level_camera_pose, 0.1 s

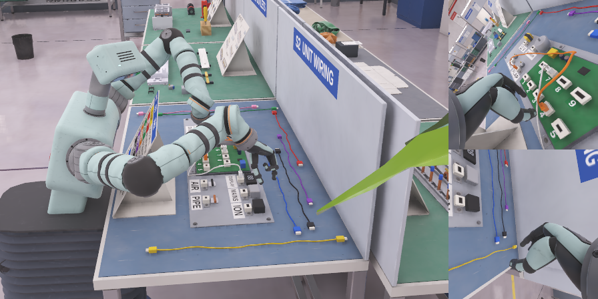R 105 672 1274, 19 92 -34, 79 6 60, 20, tips 13 17 104, 12 62 105, 6 37 62. L -86 760 1724, 0 100 -4, 12 -4 -99, 18, tips 13 -18 104, 13 -61 105, 6 -37 58. Base. Camera 1660, -1 42 91, 100 2 0
R526668569519592466579506560020t500500500i500500500m500500500 L478690681500600496512496401018t500500500i500500500m500500500 B500500500

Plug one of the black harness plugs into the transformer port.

R536676575515585450588511546020m499500500 L478677685500598478522479405017t500499500i500500501m499500504
